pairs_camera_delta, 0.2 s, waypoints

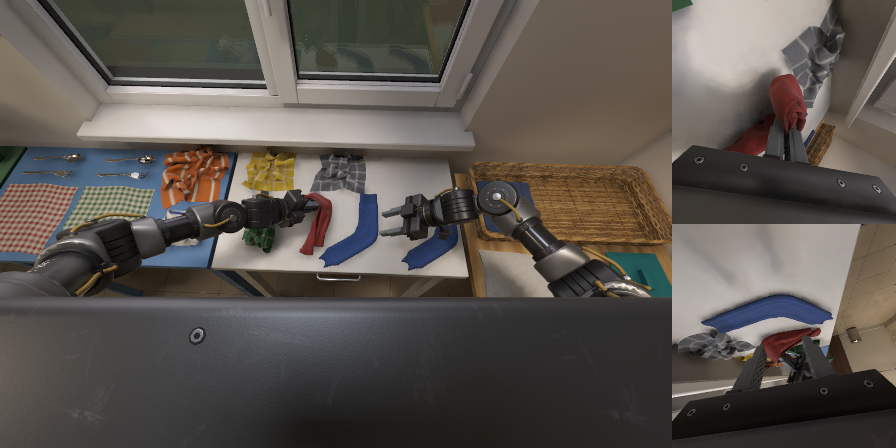R 142 -1 778, -70 18 69, -19 88 -43, 50. L -68 -55 855, 66 -13 74, 49 -67 -55, 4. Base. Head 0 64. Camera 1603, 0 -43 -90

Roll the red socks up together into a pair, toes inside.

R: position x=+1 y=+1 z=-1 rotation rx=+0.2 ry=-0.9 rz=-0.1 | L: position x=+3 y=-2 z=-4 rotation rx=+7.5 ry=+2.0 rz=+5.4 grip=+1 | base forward=+0 left=+0 turn_left=+0.0
